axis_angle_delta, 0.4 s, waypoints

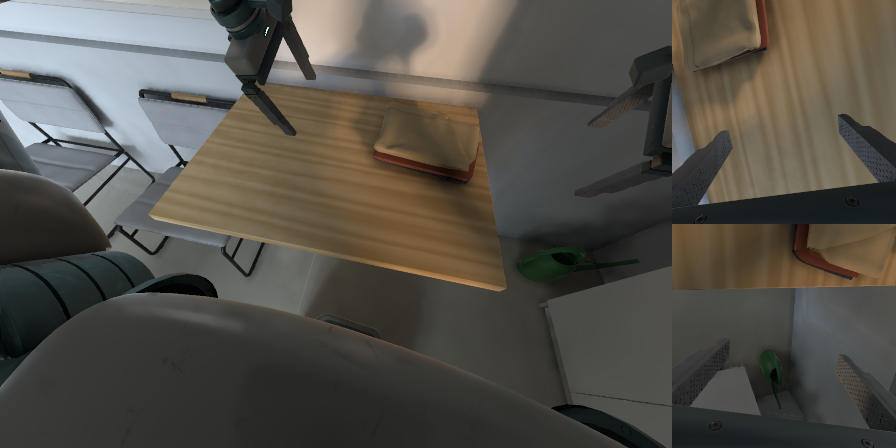R 552 -327 221, 39 -13 -91, 92 -2 40, 128. L 553 240 220, 38 -21 -90, -92 3 -40, 128. Base. Camera 119 20 501, 49 15 -86, 30 -95 0

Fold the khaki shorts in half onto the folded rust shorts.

done
